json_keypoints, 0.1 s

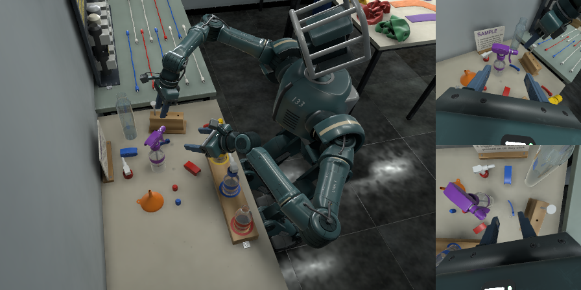R 560 -133 207, 30 6 -95, 21 -98 1, 41. L 474 70 254, 60 -63 -48, -72 -69 1, 72. Base. Camera 625 754 1087, -20 -60 -78, -96 27 4
{"right": {"points": [523.6, -139.7, 321.4, 553.7, -103.3, 207.0, 566.3, -162.5, 207.5]}, "left": {"points": [401.8, 145.9, 311.8, 441.2, 37.7, 254.6, 507.6, 101.8, 253.5]}, "base": [0.0, 0.0, 0.000]}

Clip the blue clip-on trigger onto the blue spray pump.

{"right": {"points": [525.0, -141.2, 292.4, 556.7, -112.9, 178.1, 565.9, -156.0, 178.4]}, "left": {"points": [402.0, 145.9, 311.7, 441.3, 37.7, 254.5, 507.7, 101.7, 253.4]}}
